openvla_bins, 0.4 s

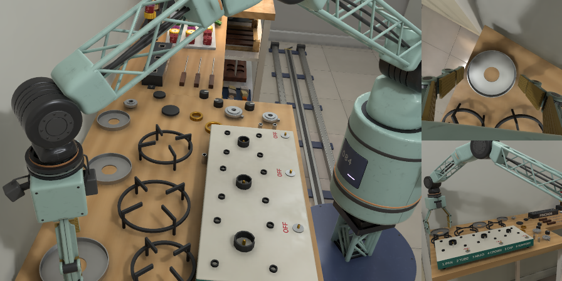R -271 229 866, -7 81 59, -29 -58 76, 144. Base. Camera 743, 7 -81 -59

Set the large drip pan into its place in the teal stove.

127 135 133 128 128 128 209 128 128 128
